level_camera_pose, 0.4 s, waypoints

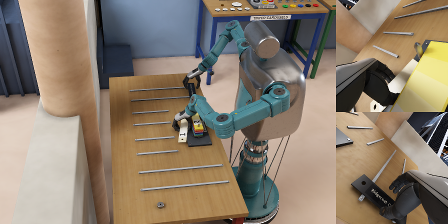R 187 1292 1945, 0 100 0, -100 0 -5, 51, tips 15 14 124, 21 79 125, 4 79 125. L 119 1313 1557, 18 98 -1, 97 -18 -17, 40, tips 15 -18 124, 21 -73 125, 4 -73 125. Base. Camera 1333, 2 61 79, 100 -2 0
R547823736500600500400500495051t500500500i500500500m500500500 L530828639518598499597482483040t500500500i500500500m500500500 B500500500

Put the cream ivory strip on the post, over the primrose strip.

R547823736500600500400500494051i500499500 L527820638517598499597483483026t501483497i500510498m500506499
